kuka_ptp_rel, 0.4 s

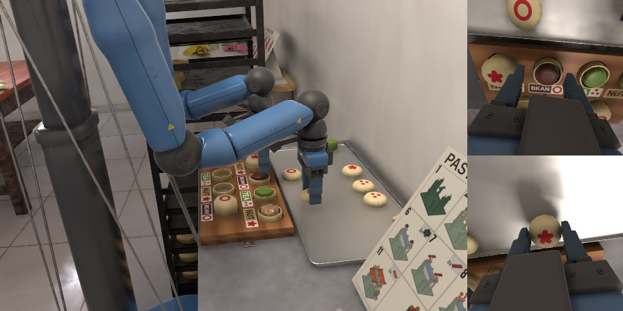R joints -21 7 96 0 -103 19, 452 -76 46, 0 0 -100, 3 -100 0, 52. L joints -30 -5 116 0 -111 25, 351 58 77, 0 0 -100, -9 -100 0, 65. Torso joints 745. Base. Camera 242 -934 544, 3 91 -40, 100 -6 -7

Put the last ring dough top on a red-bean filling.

R: PTP_REL {A1 0.07, A2 1.07, A3 5.57, A4 0.19, A5 -6.79, A6 -5.18}
R: GRIP(47.6)
L: PTP_REL {A1 9.02, A2 6.17, A3 -7.98, A4 0.06, A5 2.00, A6 -9.02}
